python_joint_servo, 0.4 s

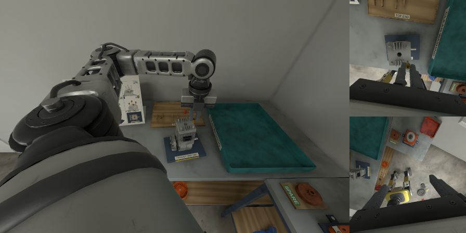R joints 159 38 -121 91 -39 107 -135, 346 -209 541, 0 0 -100, 0 -100 0, 110. L joints 91 72 -87 126 88 -95 103, 358 292 237, 5 7 -100, 76 -65 0, 12. Torso joints 471. Base. Head 53 42. Camera 91 66 550, 45 59 -67, 80 -60 0
right.servo_j([2.778, 0.663, -2.120, 1.585, -0.685, 1.870, -2.350])
right.gripper.move(0.110)
left.servo_j([1.594, 1.254, -1.519, 2.193, 1.539, -1.650, 1.799])
left.gripper.move(0.012)
torso.move(0.471)
base.move(0.000, 0.000, 0.000)
head.move(0.924, 0.734)

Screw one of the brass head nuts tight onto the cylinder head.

left.servo_j([1.570, 1.248, -1.530, 2.195, 1.515, -1.624, 1.813])
left.gripper.move(0.007)
